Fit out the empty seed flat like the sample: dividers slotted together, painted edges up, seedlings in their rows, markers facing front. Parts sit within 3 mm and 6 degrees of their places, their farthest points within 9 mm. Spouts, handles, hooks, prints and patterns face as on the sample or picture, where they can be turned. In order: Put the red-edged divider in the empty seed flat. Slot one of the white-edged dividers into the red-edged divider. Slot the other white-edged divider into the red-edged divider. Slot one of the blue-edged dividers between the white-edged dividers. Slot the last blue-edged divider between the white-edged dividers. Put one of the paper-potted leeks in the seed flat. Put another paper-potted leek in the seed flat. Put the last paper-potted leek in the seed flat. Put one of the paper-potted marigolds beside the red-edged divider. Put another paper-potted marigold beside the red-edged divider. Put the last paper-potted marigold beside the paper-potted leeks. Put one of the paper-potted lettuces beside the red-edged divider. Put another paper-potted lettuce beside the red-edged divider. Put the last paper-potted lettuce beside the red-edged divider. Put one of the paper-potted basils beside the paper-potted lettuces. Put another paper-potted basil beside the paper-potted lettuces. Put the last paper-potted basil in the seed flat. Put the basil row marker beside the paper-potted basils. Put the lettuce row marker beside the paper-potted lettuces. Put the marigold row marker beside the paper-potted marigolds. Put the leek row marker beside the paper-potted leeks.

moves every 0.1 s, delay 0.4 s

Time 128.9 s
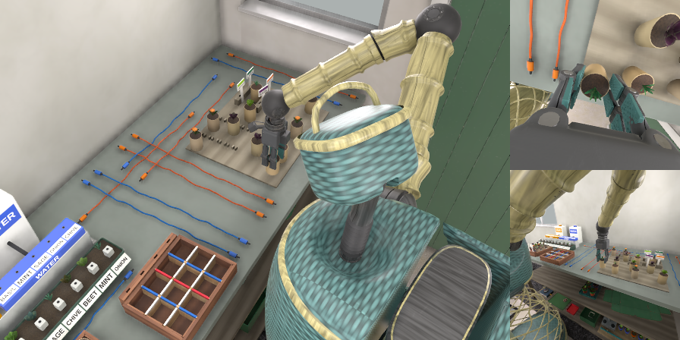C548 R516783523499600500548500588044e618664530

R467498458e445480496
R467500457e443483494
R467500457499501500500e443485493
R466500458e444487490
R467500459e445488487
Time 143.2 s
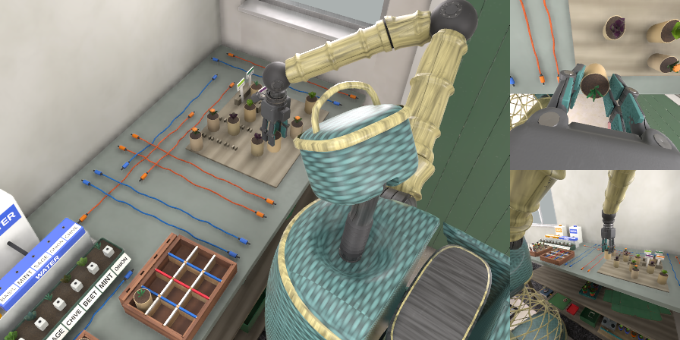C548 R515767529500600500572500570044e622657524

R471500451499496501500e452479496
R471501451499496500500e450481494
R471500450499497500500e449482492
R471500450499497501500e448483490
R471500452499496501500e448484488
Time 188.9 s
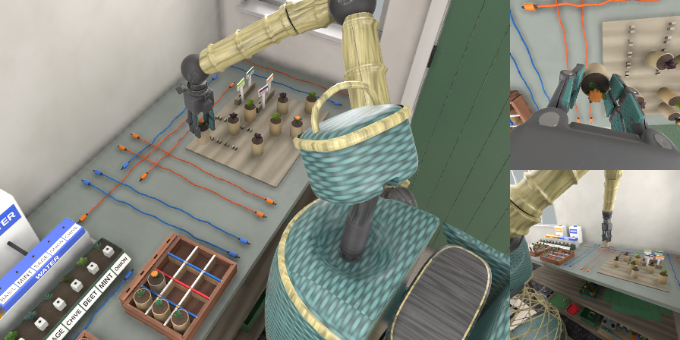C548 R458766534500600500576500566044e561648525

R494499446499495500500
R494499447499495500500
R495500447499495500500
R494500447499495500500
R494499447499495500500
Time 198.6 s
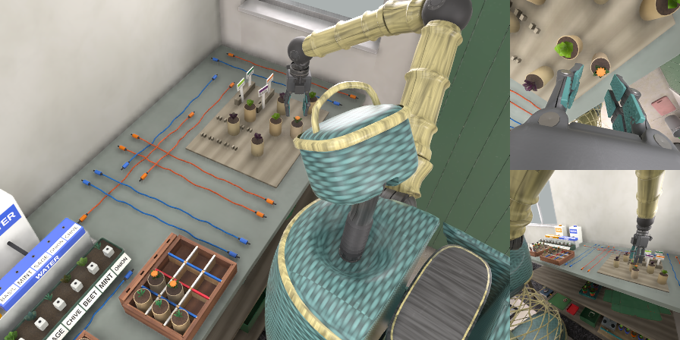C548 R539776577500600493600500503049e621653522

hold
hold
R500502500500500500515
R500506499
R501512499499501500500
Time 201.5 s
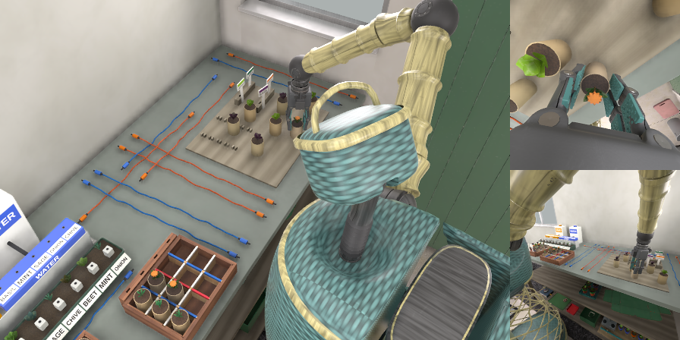C548 R540795578500600492600500502044e617661529

R499499499
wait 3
R500494499
R500489499
R499481499
R499473498
R496463493500499500500e508483486
R493458485500497500500e508480483
R489459475500495499500e505477482
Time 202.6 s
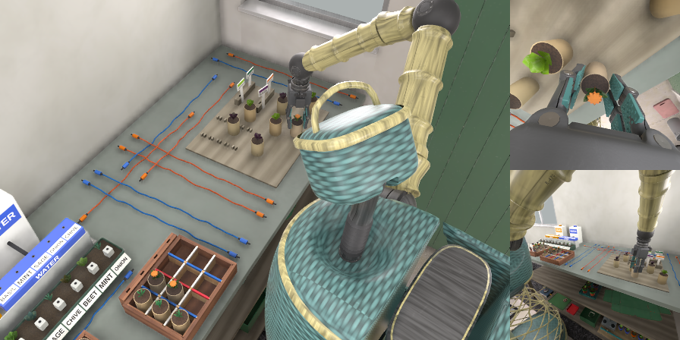C548 R540791578500600493600500502044e618659527

R483464465500493499500
R479474458500491500500
R477484453500491500500
R477492452499491500500e492487492
R476497450499490500500e490491495
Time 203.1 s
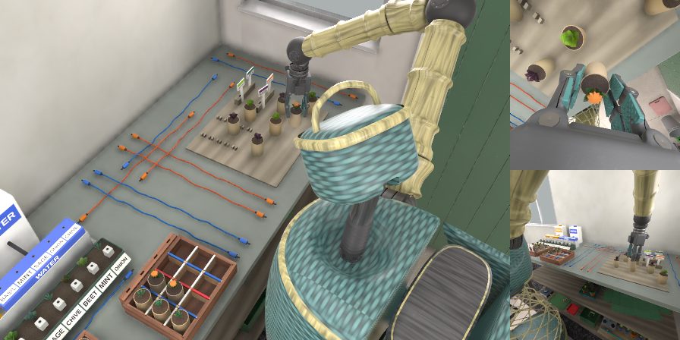C548 R536770567501600493600500509044e621647518

R477500450499491500500e487491497
R476500450499491500500
R476499451499491501500
R476500449499490501500
R476500450500490500500
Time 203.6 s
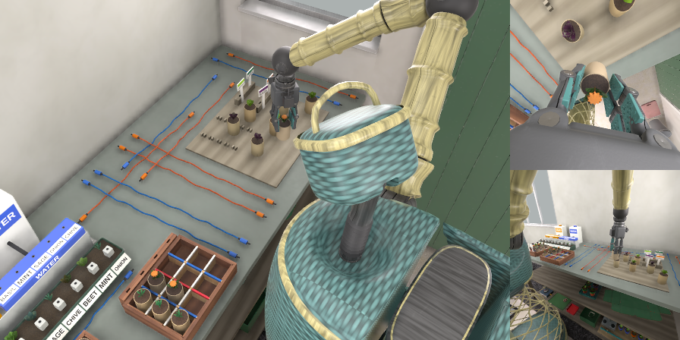C548 R524766540502600494596499527044e615639513

R476500450500491500500e473490498
R475500450499491501500e474493499
R476500450498491501500e470491498
R477500451499491501500e466490496
R476500450499491500500
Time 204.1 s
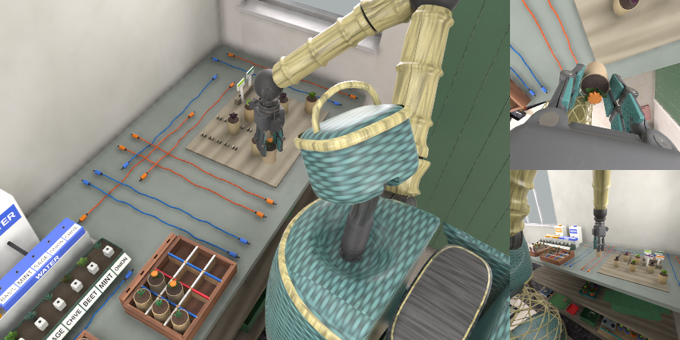C548 R511765513504600495590499544044e601631510

R475500450499490500500
R475500450499490501500
R476500451499491501500
R476500450499491501500
R475500450499491501500
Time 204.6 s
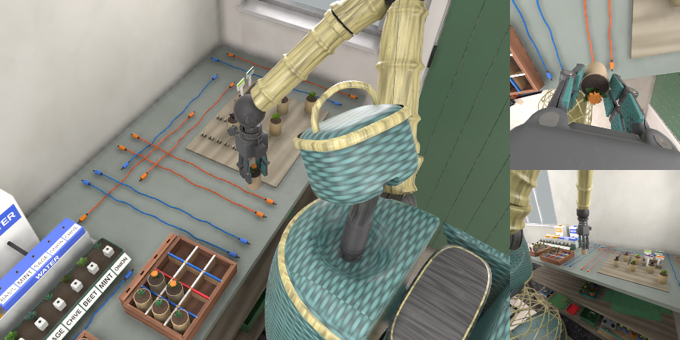C548 R499766485505600495581499559044e580625506

R475500450499491500500
R475500450499491500500
R475500450498491501500
R475500450498490501500
R476500450499490501500
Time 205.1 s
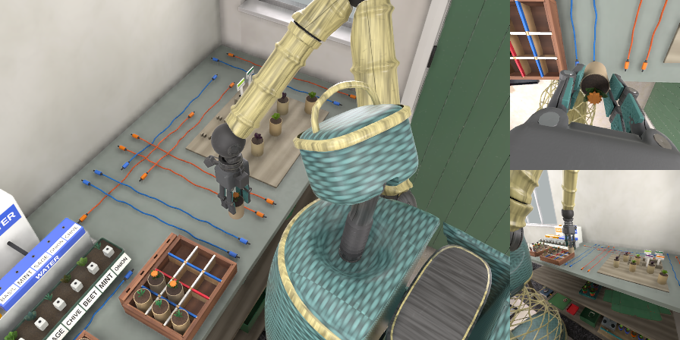C548 R486766458506600497569498572044e555619495

R475500450499491501500
R474501450499493500500
R475505450499494500500
R475509451499496501500
R477515455
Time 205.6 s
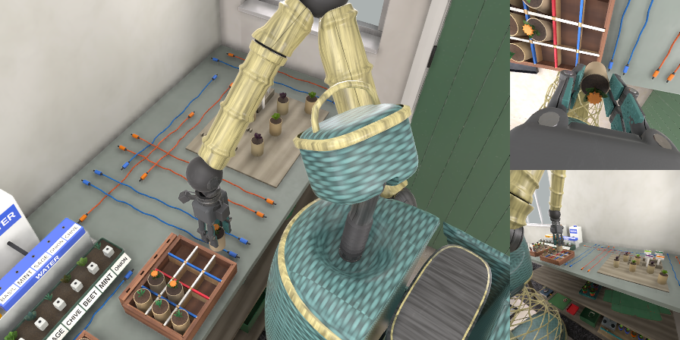C548 R474766430506600498555499584044e532618481

R481521462
R487525475
R493525487
R496519494
R499511498
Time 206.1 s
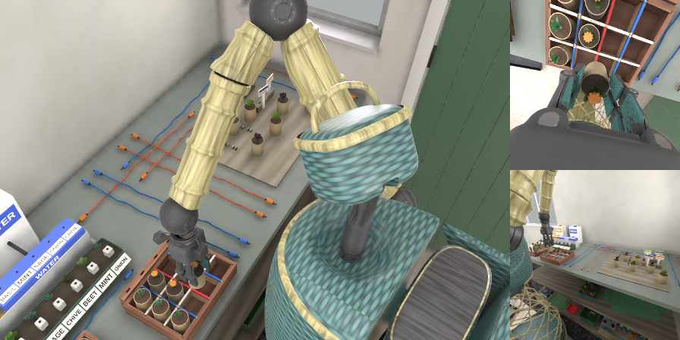C548 R463773405506600498550498587044e510622463

R500505500499499500500
R500502500
hold
hold
hold
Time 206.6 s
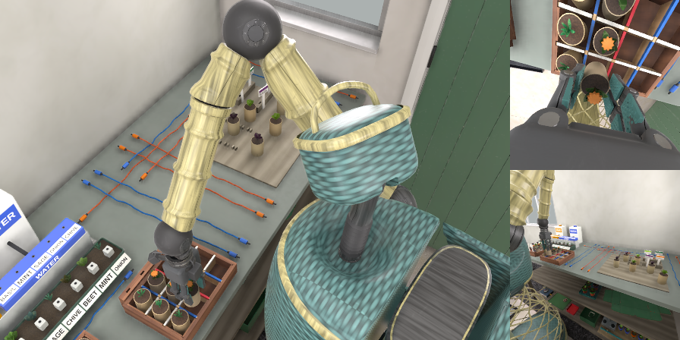C548 R461781402506600497549499587044e501626457

R500503500
R500507500
R501512500
R501517500
R501520501
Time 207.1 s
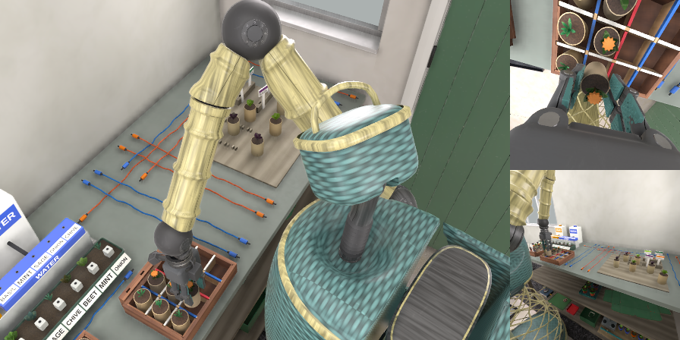C548 R461782402506600497549500587044e500626457

R500520500
R500516500
R500511500
R500507500
R500504500
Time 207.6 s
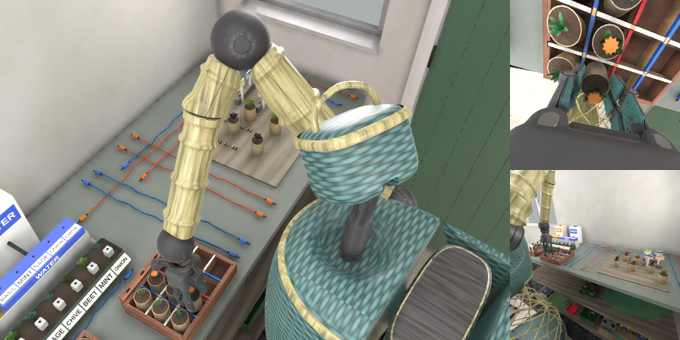C548 R461792402506600497549500587044e494630452

R500502500
hold
hold
R500501500500500500505
hold
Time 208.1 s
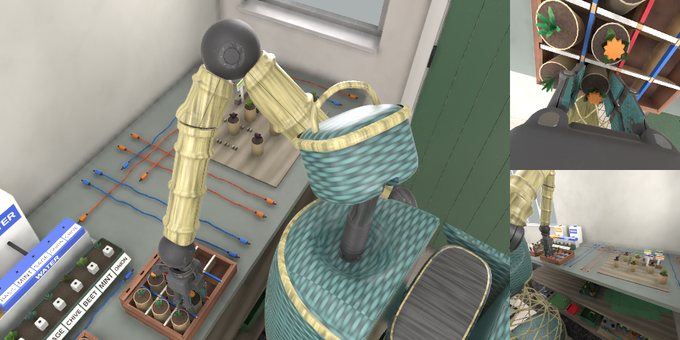C548 R461795402506600497549500587044e491632450

hold
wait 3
R500497500
R500493500
R500488500
R499483501
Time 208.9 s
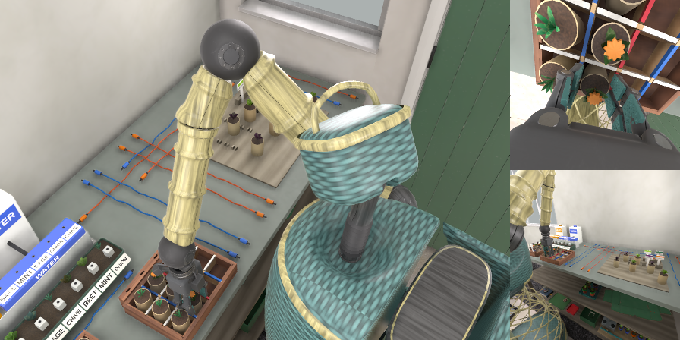C548 R461796402506600497549500587049e491632450

R499477502
R500469505
R504470516500501500500
R510477533500502500500
R515486546500503500500
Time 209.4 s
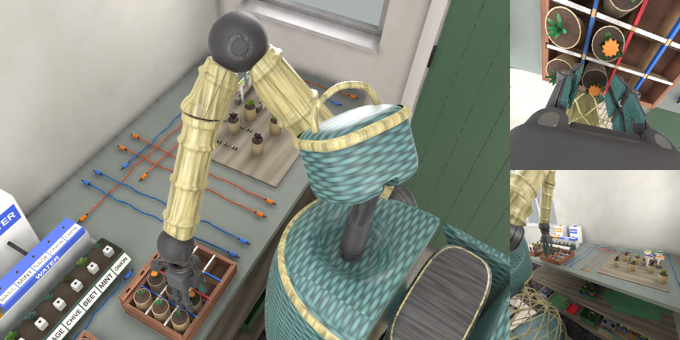C548 R461788403506600497549500587049e497629455

R518493550500504500500
R519497550501506500500
R519498550502506500500
R519499551501506500500
R519500551501507500500
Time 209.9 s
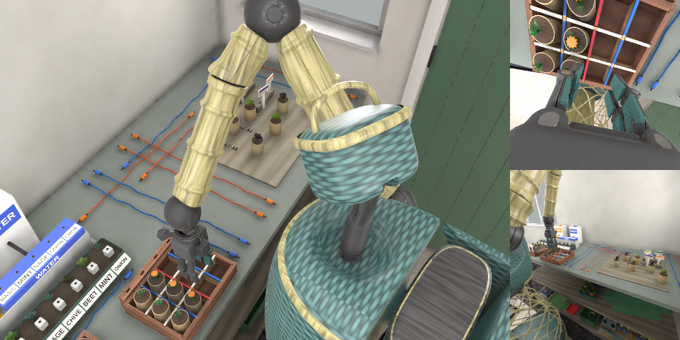C548 R466777422505600496553501585049e515623474

R518501552501507500500
R518500551502506500500
R519500551502506500500
R519500552502507500500
R519500552502507500500
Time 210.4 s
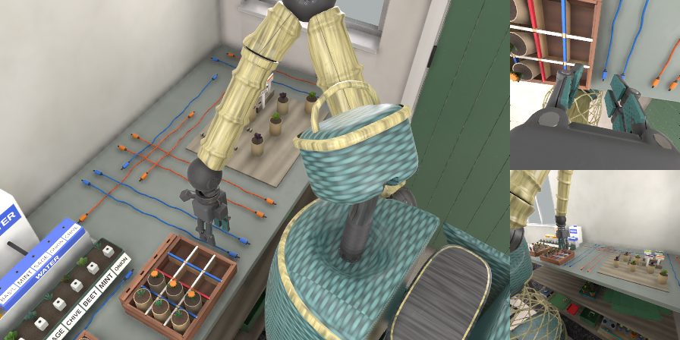C548 R476776450504600496563500578049e535623490

R519500552501506500500
R518500552501506501500
R519500552502507500500
R519500552502507500500
R518500552502507500500
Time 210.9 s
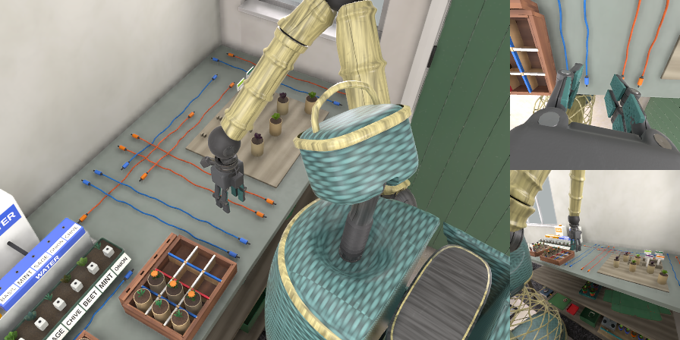C548 R486776478503600496572500570049e556625504

R518500552502507500500
R518500553502506500500
R518500552502506500500
R518500552502507500500
R519499552502507500500
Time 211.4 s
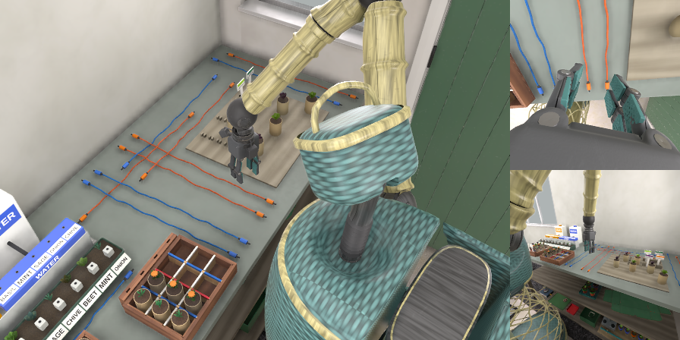C548 R495776504502600497580501561049e573630511

R519499553501507500500
R518499553501506500500
R518500552502506500500
R519500553502507500500e517514508
R518499552502507500500e516515508
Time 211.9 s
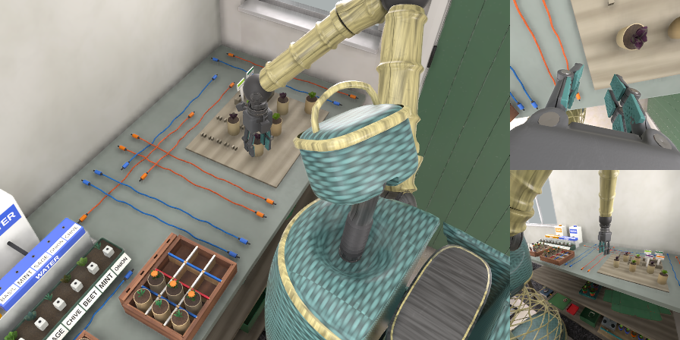C548 R506776536500600498587501549049e593638518

R518499551502506500500e513515508
R517499548501504500500
R515500541501503499500
R512500534
R508499524
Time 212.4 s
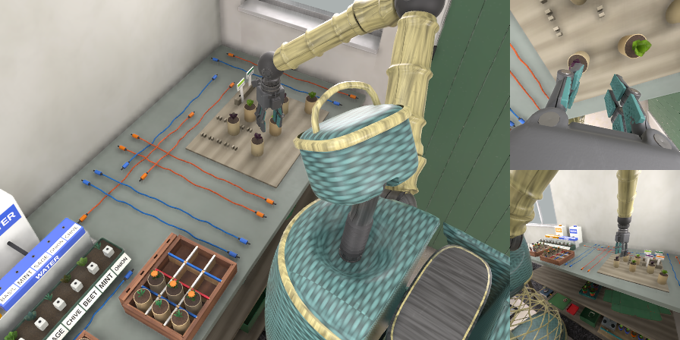C548 R516776564499600499592501539049e603647523

R504498514
R502499507501500500500
R501499503
R500499501
hold
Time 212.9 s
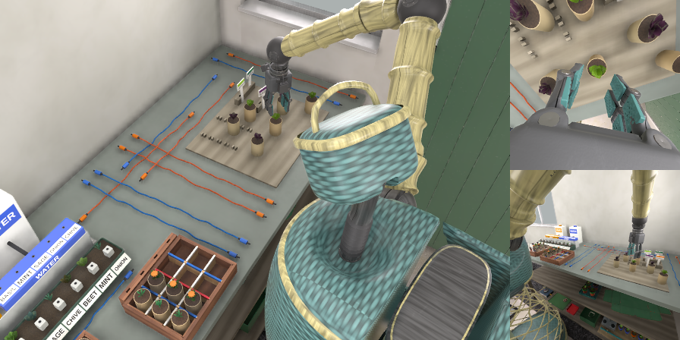C548 R522777581500600499593500536049e606652526

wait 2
R499502499500500500517
R498506499
R497512499
R496517499
R497523500
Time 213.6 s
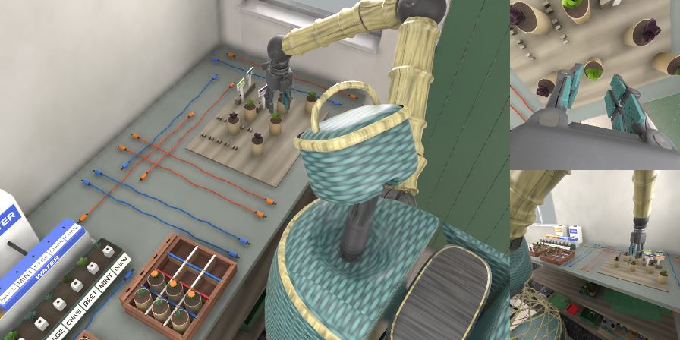C548 R522777582500600500593500536049e605652527

R500527500
R501526499e494512509
R500520499e496510507
R500513499e497507505
R499506499e498503502
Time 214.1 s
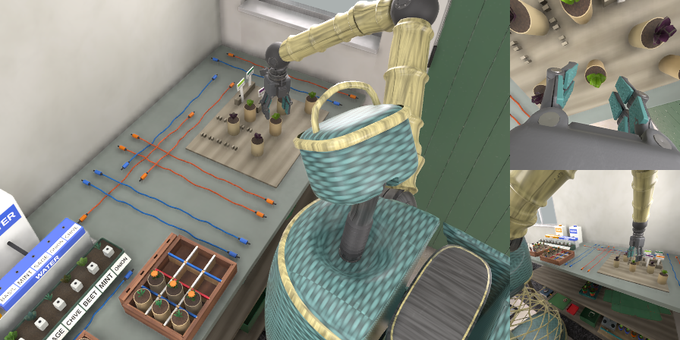C548 R521786582500600500593500536066e601657531

R499502499e499501501
R500501499e500501500
hold
hold
hold
